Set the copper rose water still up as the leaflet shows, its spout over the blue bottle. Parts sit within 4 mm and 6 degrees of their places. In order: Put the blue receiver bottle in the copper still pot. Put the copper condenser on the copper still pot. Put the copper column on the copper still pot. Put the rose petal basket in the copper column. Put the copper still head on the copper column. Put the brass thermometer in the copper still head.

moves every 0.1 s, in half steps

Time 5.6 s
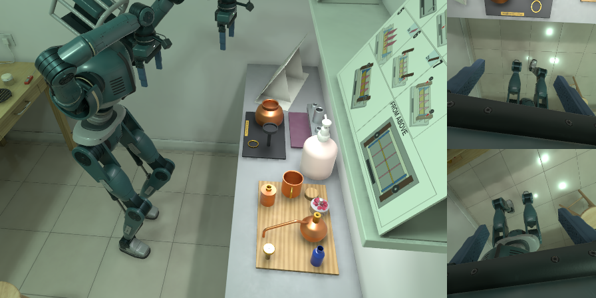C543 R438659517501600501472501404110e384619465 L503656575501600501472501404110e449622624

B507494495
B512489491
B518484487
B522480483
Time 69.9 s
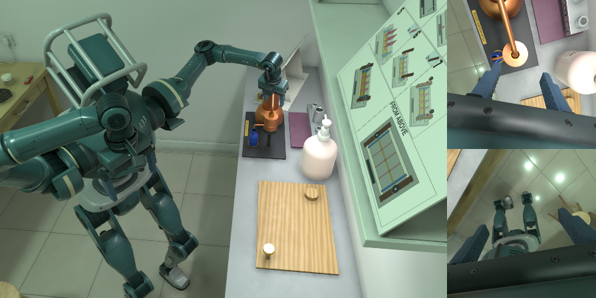C543 R446659392501600500434501424110e376619368 L552708546514596523584500445062e483667575

L489534389499504501500
L490534390499506501500
L490534390499508501500
L489534392500506500500
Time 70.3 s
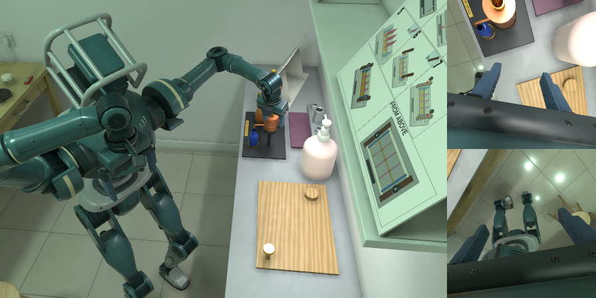C543 R446659392501600500434501424110e376619368 L549716520515597521581501442062e496671569

L489536392499506499500
L490536390499506499500
L490534390500506500500
L490534390500506500500e565534423
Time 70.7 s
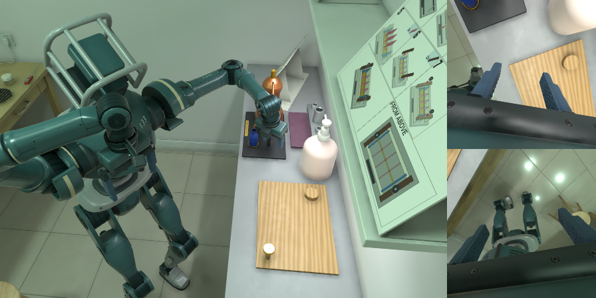C543 R446659392501600500434501424110e376619368 L546724497516597521579500438062e510680556

L490536390499506501500
L490534390499506499500
L489536392500506500500
L490536390500506500500
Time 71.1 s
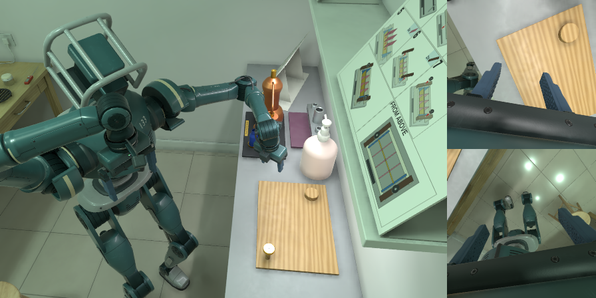C543 R446659392501600500434501424110e376619368 L544730477517597520576500435062e521687537

L490534390499506501500e532520401
L489534392497506500500e525512402
L490532390499506499500e518512400
L490534390499506499500
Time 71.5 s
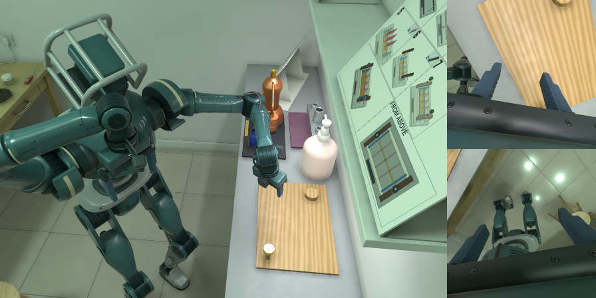C543 R446659392501600500434501424110e376619368 L542738451517597519573500432062e527691516

L489536389499506499500
L489536389499506499500
L489536392500506500500
L492536395500506500500
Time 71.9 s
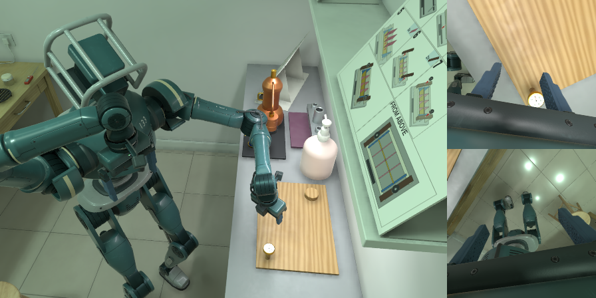C543 R446659392501600500434501424110e376619368 L539746428518597519571500429062e526695493

L491534406497504500500
L493532423497504500500
L497530446
L499526466499502499500
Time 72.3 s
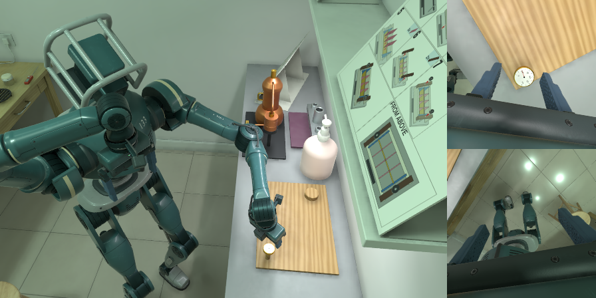C543 R446659392501600500434501424110e376619368 L537753411518597518569500427062e521697477

L499516484
L500506494
hold
hold
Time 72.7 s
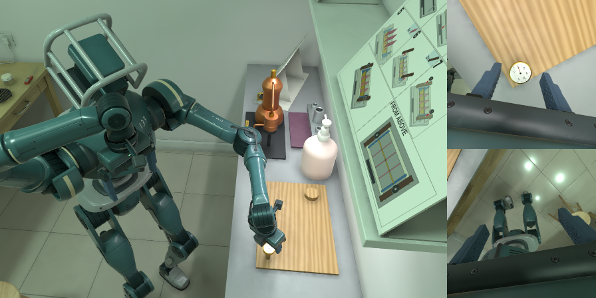C543 R446659392501600500434501424110e376619368 L537755409519597517569500427062e519697475

L499512499
L499524499
L497534500
L500534500
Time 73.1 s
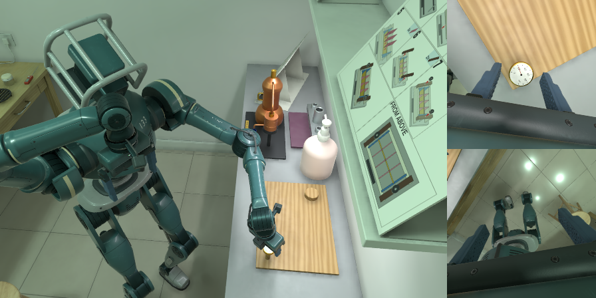C543 R446659392501600500434501424110e376619368 L537760408519597517569500427062e519699474

L500530500
L500522500
L500510500
hold
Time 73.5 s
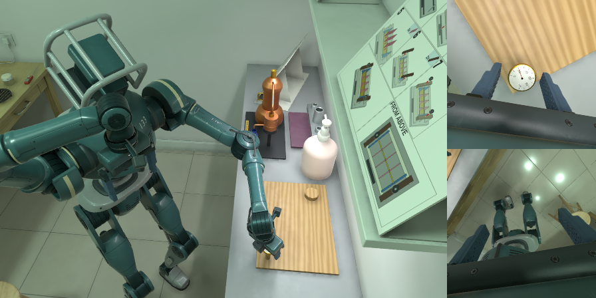C543 R446659392501600500434501424110e376619368 L537763409519597517569499427062e518701474

hold
L500500500500500500460
L500500500500500500460
L500500500500500500460
L500500500500500500460
